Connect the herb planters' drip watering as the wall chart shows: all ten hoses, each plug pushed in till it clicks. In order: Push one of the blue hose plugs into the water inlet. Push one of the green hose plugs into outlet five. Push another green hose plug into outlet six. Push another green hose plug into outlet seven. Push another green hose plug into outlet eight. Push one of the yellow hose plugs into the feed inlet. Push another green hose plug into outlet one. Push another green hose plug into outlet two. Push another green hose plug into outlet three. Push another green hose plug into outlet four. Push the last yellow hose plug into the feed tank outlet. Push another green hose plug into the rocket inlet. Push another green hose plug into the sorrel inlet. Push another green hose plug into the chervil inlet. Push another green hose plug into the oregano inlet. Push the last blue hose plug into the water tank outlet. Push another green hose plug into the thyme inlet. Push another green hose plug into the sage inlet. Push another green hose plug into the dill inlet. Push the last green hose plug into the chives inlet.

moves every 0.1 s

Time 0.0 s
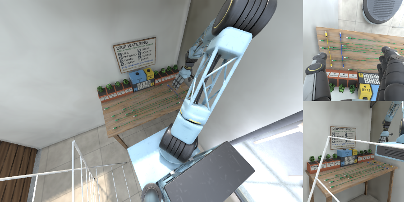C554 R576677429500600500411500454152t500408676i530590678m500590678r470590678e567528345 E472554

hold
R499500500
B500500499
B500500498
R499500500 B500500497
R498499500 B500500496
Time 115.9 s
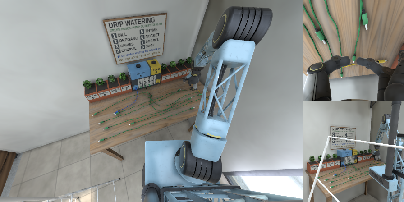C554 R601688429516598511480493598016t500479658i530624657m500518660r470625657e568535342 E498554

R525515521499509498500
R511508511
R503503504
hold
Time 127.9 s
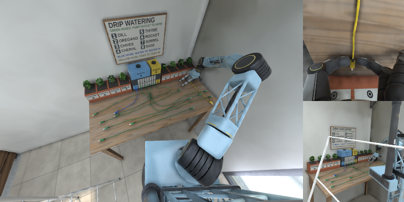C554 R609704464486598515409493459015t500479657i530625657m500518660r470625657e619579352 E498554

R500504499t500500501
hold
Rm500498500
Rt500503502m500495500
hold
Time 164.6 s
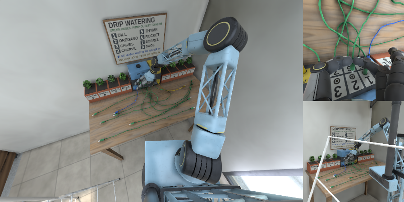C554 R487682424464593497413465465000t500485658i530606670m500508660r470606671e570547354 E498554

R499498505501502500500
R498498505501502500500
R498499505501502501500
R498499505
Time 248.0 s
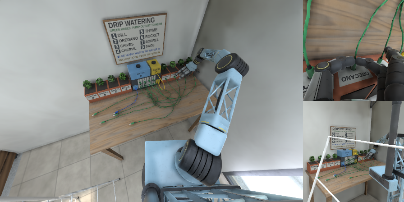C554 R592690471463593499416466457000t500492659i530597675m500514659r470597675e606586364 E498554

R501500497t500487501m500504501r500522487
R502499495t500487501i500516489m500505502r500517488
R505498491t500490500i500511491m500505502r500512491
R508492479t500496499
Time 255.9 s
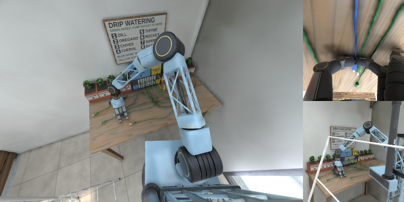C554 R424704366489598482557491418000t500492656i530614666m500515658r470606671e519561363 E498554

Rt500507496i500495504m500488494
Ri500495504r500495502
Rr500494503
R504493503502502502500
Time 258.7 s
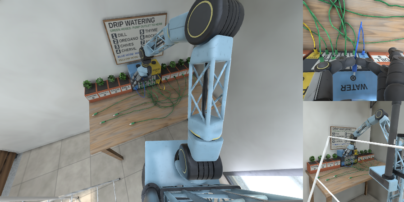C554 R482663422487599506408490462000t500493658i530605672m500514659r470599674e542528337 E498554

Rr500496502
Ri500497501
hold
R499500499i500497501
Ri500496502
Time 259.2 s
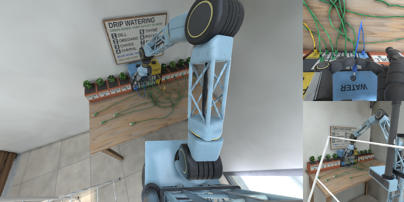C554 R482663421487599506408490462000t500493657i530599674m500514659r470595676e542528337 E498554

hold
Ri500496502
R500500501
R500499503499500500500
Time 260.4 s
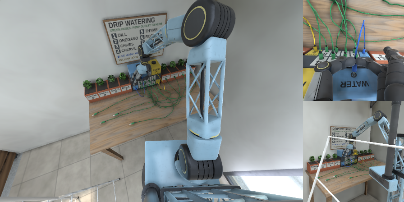C554 R481662426489599502408491461000t500493657i530595677m500514659r470595676e541532341 E498554

R498497503502499501500
R498495502503498501500
R498494503503498501500
R498493503503498502500
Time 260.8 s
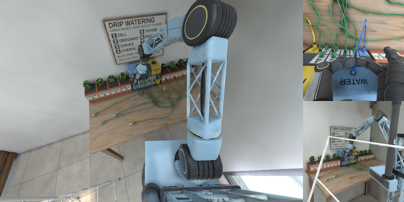C554 R480661426488599505409491459000t500493658i530595677m500514659r470595676e542531340 E498554

R498493504503498502500
R497494505504498502500
R497496507504498502500
R497497507
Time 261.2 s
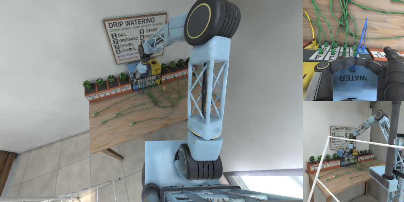C554 R480660428485599508411490456000t500492659i530595677m500514659r470595676e543530339 E498554

R497497508503499501500
R496498509
R496497510
R496498510
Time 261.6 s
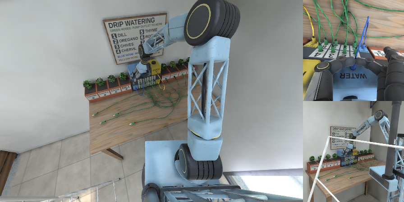C554 R479660429485598510411491455000t500492659i530595677m500514659r470595676e543530340 E498554

R496497510
hold
R495497510
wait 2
R497498506t500509493i500501499m500486493
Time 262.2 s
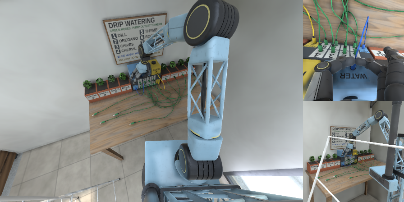C554 R479660430485598509411491455000t500492659i530595677m500514659r470595676e542531341 E498554

R498499503t500503496i500510495m500491496r500510495
R500499499t500493498i500517491m500500499r500517491
R501499496t500488499i500522487m500504501r500521487
R503499494t500488499i500516489m500506501r500516489
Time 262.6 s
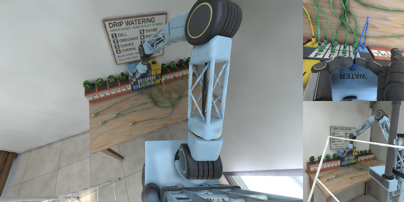C554 R479660428485598511411491455007t500485657i530614666m500515659r470613666e543530339 E498554

R504498490i500512491r500514489
R506493479500499500500m500502501r500509493
R509487465500496500500t500499500r500506495
R507482449500490500500i500505496
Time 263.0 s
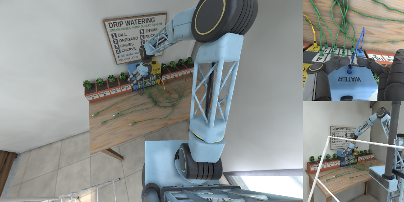C554 R482656418484598511413491451016t500479657i530621660m500519660r470624657e545525332 E498554

R502482439500484500500i500504496
R489486435500480500500
R478491436500478500500
R466498441499476499500
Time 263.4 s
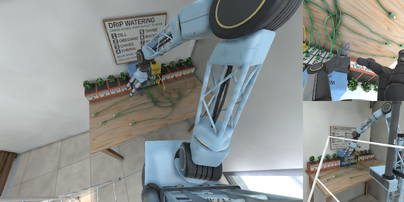C554 R476651392481598507430492429016t500479657i530624657m500519660r470625657e548515316 E498554

R458503446499474499500
R450507452499473500500
R446511457499473500500e483508514
R443514464499472500500e479513523
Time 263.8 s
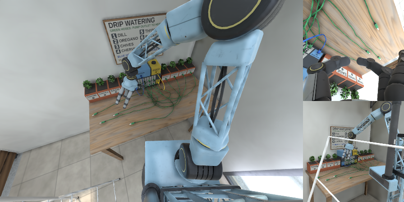C554 R456654373482598500462492408016t500479657i530625657m500519660r470625657e543515316 E498554

R440516468500472501500
R439518473500472501500
R439520477500472501500
R438523481500472501500
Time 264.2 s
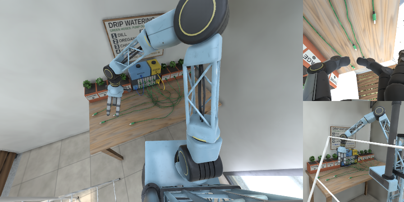C554 R431662362483598492502492400016t500479657i530625657m500519660r470625657e532524330 E498554

R438524484500473502500
R438526487500474502500
R437527491500475502500
R438529495501476501500
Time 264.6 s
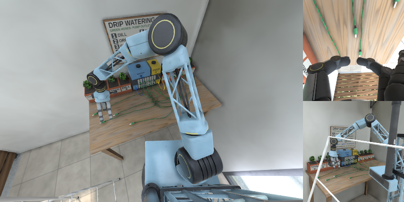C554 R405673357486598485539492408016t500479657i530625657m500519660r470625657e514542346 E498554

R439531499501478501500
R442533503501480502500
R445534507501482502500
R456529509501487502500
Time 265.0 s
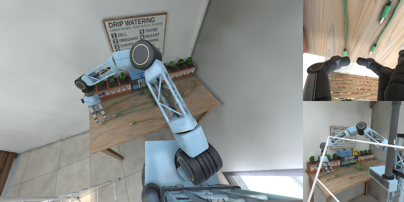C554 R381687358490598482563492423016t500479657i530625657m500518660r470625657e493565354 E498554

R468523509501493501500
R484512508501497501500
R495504504
hold
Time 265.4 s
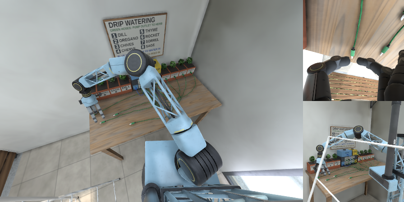C554 R375692361491598482567492426016t500479657i530625657m500519660r470625657e485575355 E498554

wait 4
R500499500
hold
hold
hold
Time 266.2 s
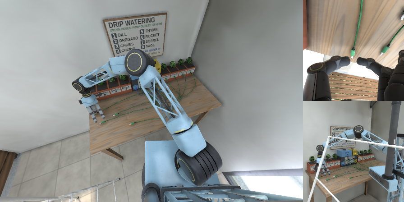C554 R375691361490598482567493426016t500479657i530625657m500519660r470625657e486574355 E498554

R505508501
R508518503
R508526503
R504527502
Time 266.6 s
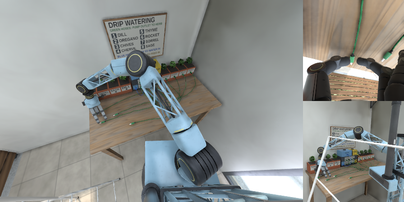C554 R378699362491598482567493426016t500479657i530625657m500519660r470625657e486577357 E498554

R503522501
R501514501
hold
R500502499t500500501
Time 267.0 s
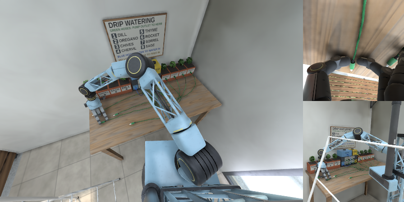C554 R378704362490598482567493426015t500480657i530625657m500519660r470625657e485580358 E498554

Rt500500501m500498500
R501502499t500504501m500495500
Rm500495500
Rm500495500
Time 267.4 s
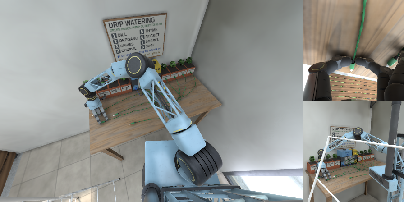C554 R378704362490598483567494426008t500483657i530625657m500514660r470625657e485580358 E498554

Rt500503501m500495500
Rt500503501m500495500
Rt500498501m500499500
Rt500502499i500498502m500494497r500497502
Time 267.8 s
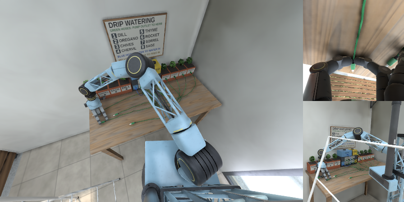C554 R378704362490598483567494426004t500484657i530625657m500511660r470625657e485580358 E498554

Rt500506497i500493506m500488493r500494505
Rt500509496m500484491r500492506
Ri500492506m500488493r500492506
Rt500506498i500492506m500492496r500492506
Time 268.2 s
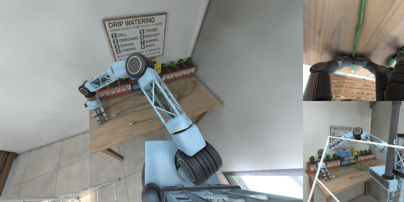C554 R378704362491598482567493426000t500485657i530621660m500508659r470616663e485580358 E498554

Rt500503499m500495498
Rt500502500i500492506m500497499r500496503
Ri500493505r500497502
Rt500503499m500496498r500500501
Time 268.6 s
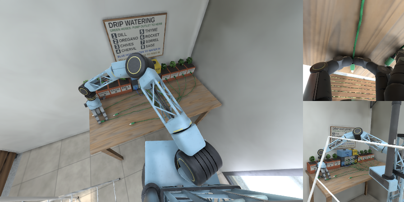C554 R378704362491598482567492426000t500485657i530619661m500508660r470611667e485580358 E498554

Ri500494504r500501499
hold
R500496500500502501500i500496503r500502499
R499486500500504501500
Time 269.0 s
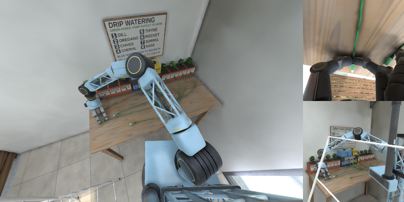C554 R378703362491598482565492425000t500485657i530617663m500508660r470614666e485580358 E498554

R499481501501511501500
R499482501501521500500i500497503r500499501
R499486501500527499500i500497503
R498489501500529498500i500496503r500500499
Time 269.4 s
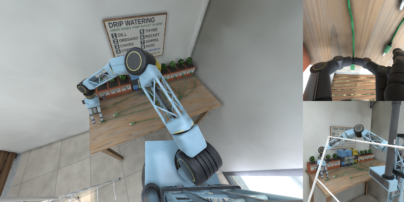C554 R377696363486598486540493409000t500485657i530614666m500508660r470614666e486571354 E498554

R498490501500529498500i500498502r500501499
R498491502500529498500i500499500r500500499
R498491504500529499500i500501499
R498492504500528499500i500502498
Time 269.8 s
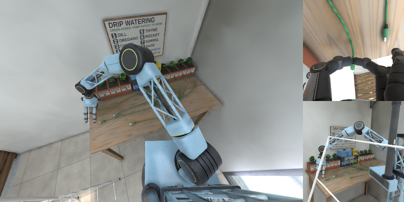C554 R377692364484598492499492400000t500485657i530612667m500508660r470613666e484564347 E498554

R497493504499528499500i500502499
R496494505499529498500i500501499r500501500
R496496506499529498500
R496497506499529499500
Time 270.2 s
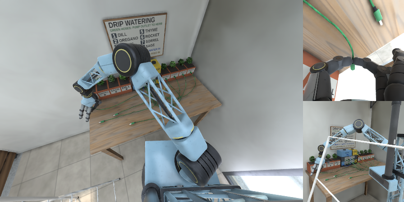C554 R375690366484599497458491410000t500485657i530613666m500508660r470614665e480559340 E498554

R496498507500529499500
R495498508499529499500
R495500508499528499500e484498482
R495502510499528499500
